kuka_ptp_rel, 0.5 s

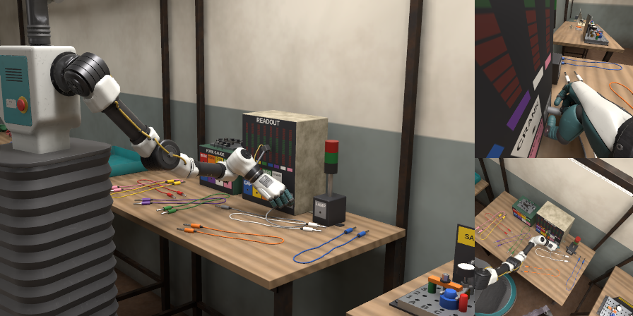R joints 33 13 43 -38 -60 129, 579 -494 886, 52 -17 -84, -31 -95 0, 12, tips 18 27 106, 17 66 108, 6 43 74, -10 40 68, -22 40 59. Torso joints 457. Base. Camera -968 -1415 1435, 79 58 -21, 59 -81 0

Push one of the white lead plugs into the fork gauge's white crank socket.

PTP_REL {A1 -11.84, A2 1.76, A3 27.84, A4 6.47, A5 -14.79, A6 -8.35}
GRIP(11.8)
SET_middle({middle_x 0.1, middle_y -0.2, middle_z -1.8})
SET_ring({ring_x 0.0, ring_y -0.1, ring_z -1.3})
SET_little({little_x 0.9, little_y -1.0, little_z 0.9})
